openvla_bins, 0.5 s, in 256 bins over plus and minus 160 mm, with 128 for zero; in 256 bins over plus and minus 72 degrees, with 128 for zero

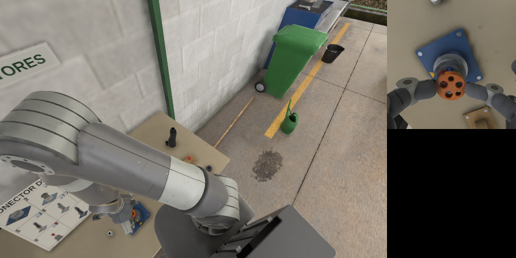R -300 405 771, 0 61 79, -34 -75 57, 36, tips 0 -31 158, 30 94 177, 0 28 160, -30 98 175. Base. Camera 943, 0 -60 -80

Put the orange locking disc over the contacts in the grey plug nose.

130 130 129 129 127 127 36 128 128 128 128 128 128 128 128 128 128 128 128 128 128 128
